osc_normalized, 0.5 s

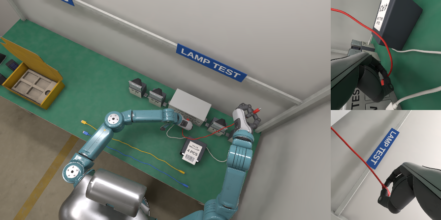R 732 -246 561, 87 -42 -27, 44 90 0, 1, tips 18 35 106, 19 57 108, 6 45 64. L 724 -42 32, 43 6 -90, -14 99 0, 0, tips 20 -38 104, 20 -50 106, 7 -45 64. Base. Camera 284 -94 1289, 32 15 -93, 57 -82 6

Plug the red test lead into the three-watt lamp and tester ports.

[0.000, 0.000, 0.000, 0.000, 0.000, 0.000, 1.00, 0.000, 0.000, 0.000, 0.000, 0.000, 0.000, 0.000, 0.000, 0.000, -0.036, -0.023, -0.002, 0.000, 0.000, 0.000, 1.00, -0.006, 0.037, 0.033, -0.007, -0.037, 0.036, 0.000, 0.000, -0.007, 0.000, 0.000, 0.000]
